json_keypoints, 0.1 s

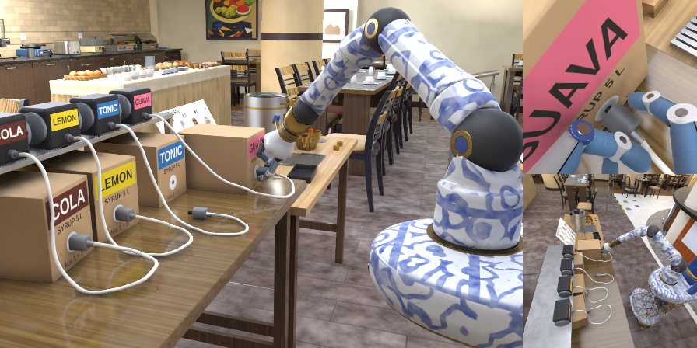R 631 -419 864, 62 -26 -74, -78 -23 -58, 47, tips 0 29 102, 27 16 147, -29 17 149. Base. Camera 102 902 1252, 36 -89 -28, -93 -37 0
{"arm": {"points": [556.6, -388.5, 953.3, 657.3, -411.6, 883.7, 604.9, -426.7, 845.1], "thumb": [0.0, 28.9, 102.3], "index": [26.9, 15.9, 147.5], "middle": [-29.3, 17.4, 149.2]}, "base": [0.0, 0.0, 0.000]}

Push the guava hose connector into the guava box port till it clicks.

{"arm": {"points": [556.5, -388.4, 953.2, 656.9, -411.6, 883.4, 605.1, -426.5, 845.1], "thumb": [0.0, 28.8, 102.4], "index": [27.5, 16.3, 147.2], "middle": [-28.0, 16.2, 147.0]}, "base": [-0.1, 0.0, 0.000]}
